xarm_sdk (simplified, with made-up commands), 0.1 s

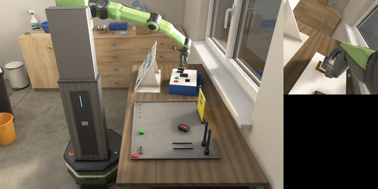R 161 -722 139, -2 7 -100, 97 -24 -4, 45, tips 14 15 124, 24 75 125, 6 74 125, -10 43 56. Base. Camera -1494 -433 825, 87 1 -49, 0 -100 -2
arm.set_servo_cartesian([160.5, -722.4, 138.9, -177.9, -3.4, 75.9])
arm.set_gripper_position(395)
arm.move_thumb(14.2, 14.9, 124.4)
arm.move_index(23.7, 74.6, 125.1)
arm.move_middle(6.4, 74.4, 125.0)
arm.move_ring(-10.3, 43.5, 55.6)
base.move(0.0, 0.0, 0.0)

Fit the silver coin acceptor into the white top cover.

arm.set_servo_cartesian([163.8, -715.8, 130.2, -178.6, -2.1, 77.9])
arm.set_gripper_position(265)
arm.move_thumb(15.7, 38.1, 120.3)
arm.move_index(22.7, 64.3, 123.3)
arm.move_middle(5.4, 63.0, 122.1)
